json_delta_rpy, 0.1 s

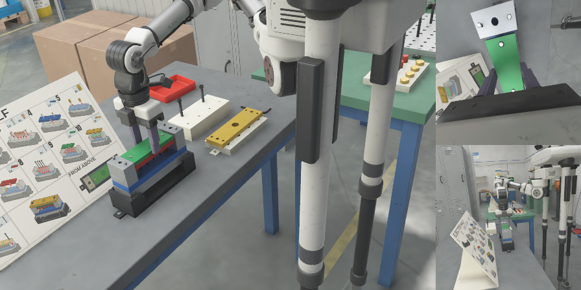R 554 155 131, 0 0 -100, -100 0 0, 49. Base. Camera -157 702 698, 55 -62 -56, -79 -61 -10

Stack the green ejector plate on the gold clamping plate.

{"arm": {"position": {"x": 0.2, "y": -1.1, "z": 9.0}, "grip": 0.36}}
